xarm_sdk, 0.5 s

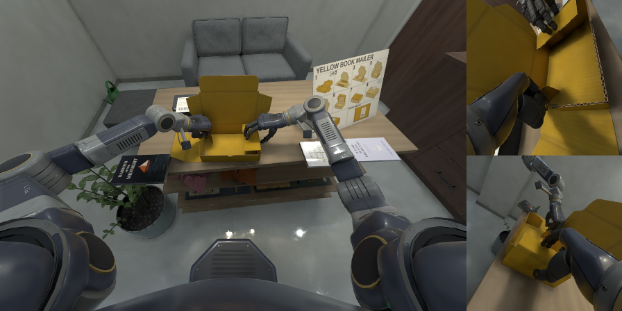R 538 -93 65, 0 41 -91, 1 91 41, 58, tips 15 11 125, 24 83 125, 7 87 125, -10 41 66, -22 40 59. L 574 124 38, 26 3 -96, -50 86 -11, 0, tips 21 -44 80, 17 -48 125, 7 -43 74, -10 -41 66, -22 -39 60. Base. Head 0 54. Camera 106 0 552, 58 0 -82, 0 -100 0
right.set_servo_cartesian([537.7, -92.8, 65.2, 155.5, -0.2, 179.3])
right.set_gripper_position(518)
right.move_thumb(14.7, 11.4, 124.7)
right.move_index(23.9, 82.8, 125.4)
right.move_middle(6.6, 86.9, 124.9)
right.move_ring(-9.7, 40.6, 65.8)
right.move_little(-21.8, 39.5, 59.3)
left.set_servo_cartesian([574.3, 123.9, 37.9, -173.4, 14.0, -147.9])
left.set_gripper_position(0)
left.move_thumb(20.7, -44.2, 80.1)
left.move_index(17.5, -48.2, 124.7)
left.move_middle(6.6, -43.5, 74.2)
left.move_ring(-10.1, -40.6, 66.0)
left.move_little(-21.9, -38.9, 59.9)
base.move(0.0, 0.0, 0.0)
head.move(0.0, 54.5)

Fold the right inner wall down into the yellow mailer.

right.set_servo_cartesian([538.8, -90.7, 46.7, 166.1, 0.2, 179.8])
right.set_gripper_position(445)
right.move_thumb(15.3, 18.3, 124.3)
right.move_index(23.4, 81.2, 125.4)
right.move_middle(6.8, 82.5, 124.9)
right.move_ring(-9.7, 40.6, 65.9)
right.move_little(-21.6, 39.7, 59.0)
left.set_servo_cartesian([574.6, 124.6, 36.0, -173.5, 13.8, -147.9])
left.move_thumb(20.7, -44.3, 79.9)
left.move_index(17.5, -48.2, 124.9)
left.move_middle(5.6, -43.5, 74.3)
left.move_ring(-9.9, -40.4, 66.8)
left.move_little(-22.0, -39.0, 60.7)
